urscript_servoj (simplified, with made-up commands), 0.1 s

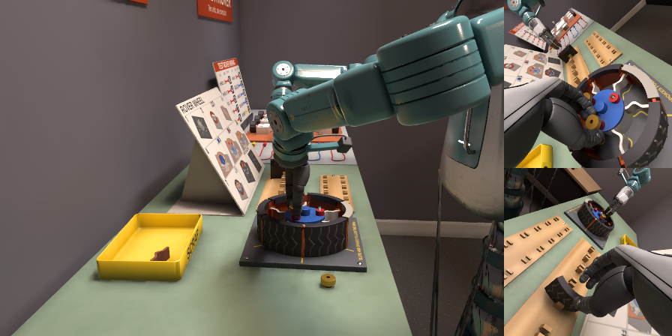R joints 51 46 -34 64 92 -91 -87, 493 -358 93, 0 0 -100, 1 100 0, 24, tips 15 27 125, 24 66 125, 7 66 125. L joints 79 38 -97 97 92 -42 -31, 449 79 78, 1 1 -100, -12 99 1, 26, tips 15 -25 125, 23 -66 125, 6 -68 125. Torso joints 342. Base. Camera 421 888 387, 13 -95 -27, -99 -13 -2
right: servoj([0.8821, 0.8018, -0.5852, 1.1083, 1.6038, -1.5954, -1.5122])
right: rq_move(192)
right: set_thumb([0.015, 0.027, 0.125])
right: set_index([0.024, 0.066, 0.125])
right: set_middle([0.007, 0.066, 0.125])
left: servoj([1.3808, 0.6637, -1.6865, 1.6932, 1.6126, -0.7351, -0.5465])
left: rq_move(185)
left: set_thumb([0.015, -0.025, 0.125])
left: set_index([0.023, -0.066, 0.125])
left: set_middle([0.006, -0.068, 0.125])
set_torso([0.342])
set_base([0.000, 0.000, 0.0000])

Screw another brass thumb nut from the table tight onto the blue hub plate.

right: servoj([0.8820, 0.8025, -0.5850, 1.1100, 1.6039, -1.5957, -1.5111])
right: set_thumb([0.015, 0.028, 0.125])
right: set_index([0.023, 0.067, 0.125])
left: servoj([1.3784, 0.7058, -1.7223, 1.8381, 1.1855, -0.6710, 0.1019])
left: rq_move(180)
left: set_thumb([0.015, -0.026, 0.125])
left: set_index([0.025, -0.071, 0.126])
set_base([0.000, 0.000, 0.0001])
